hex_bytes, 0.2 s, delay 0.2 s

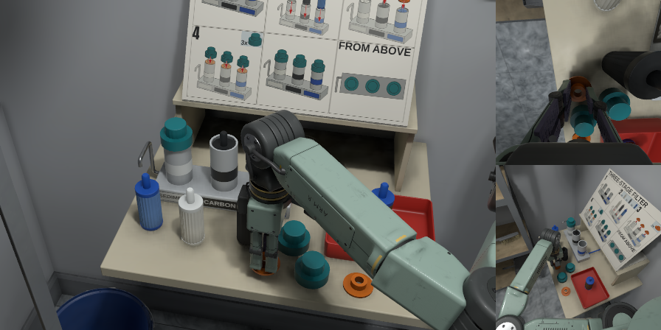R 42 744 644, 0 100 0, 24 0 97, 25. Base. Camera 791, 1 65 76, 100 -1 0

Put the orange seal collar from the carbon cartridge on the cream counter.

8007FF891800800800CF6800800800
